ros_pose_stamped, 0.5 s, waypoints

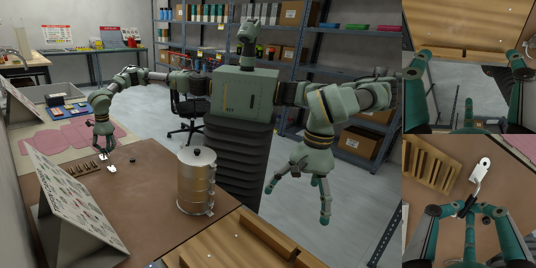R 325 -570 928, 0 0 -100, -85 53 0, 11, tips 0 -18 147, 8 8 144, -9 8 143. L 572 255 1110, 0 0 -100, 9 -100 0, 142, tips 0 81 147, 70 -40 146, -70 -41 146. Base. Camera 1106 162 1499, -85 -29 -43, -34 94 4
right_pose: {position: {x: 0.3247, y: -0.5699, z: 0.9283}, orientation: {x: -0.486, y: 0.874, z: 0.001, w: 0.002}}
right_gripper: {position: 0.0114}
right_thumb: {thumb_x: 0.0000, thumb_y: -0.0182, thumb_z: 0.1465}
right_index: {index_x: 0.0078, index_y: 0.0079, index_z: 0.1436}
right_middle: {middle_x: -0.0087, middle_y: 0.0080, middle_z: 0.1433}
left_pose: {position: {x: 0.5724, y: 0.2546, z: 1.1097}, orientation: {x: 0.999, y: 0.043, z: -0.001, w: 0.000}}
left_gripper: {position: 0.1421}
left_thumb: {thumb_x: 0.0000, thumb_y: 0.0806, thumb_z: 0.1472}
left_index: {index_x: 0.0698, index_y: -0.0399, index_z: 0.1464}
left_middle: {middle_x: -0.0701, middle_y: -0.0408, middle_z: 0.1463}
base: {forward: 0.0000, left: 0.0000, turn_left: 0.000}

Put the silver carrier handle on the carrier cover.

right_pose: {position: {x: 0.3593, y: -0.4841, z: 1.0042}, orientation: {x: -0.490, y: 0.872, z: 0.001, w: 0.002}}
right_gripper: {position: 0.0000}
right_thumb: {thumb_x: 0.0000, thumb_y: -0.0088, thumb_z: 0.1425}
right_index: {index_x: 0.0051, index_y: 0.0030, index_z: 0.1410}
right_middle: {middle_x: -0.0062, middle_y: 0.0036, middle_z: 0.1411}
left_pose: {position: {x: 0.5723, y: 0.2551, z: 1.1098}, orientation: {x: 0.999, y: 0.043, z: -0.001, w: 0.000}}
left_gripper: {position: 0.1417}
left_thumb: {thumb_x: 0.0000, thumb_y: 0.0802, thumb_z: 0.1472}
left_index: {index_x: 0.0699, index_y: -0.0400, index_z: 0.1463}
left_middle: {middle_x: -0.0697, middle_y: -0.0405, middle_z: 0.1468}
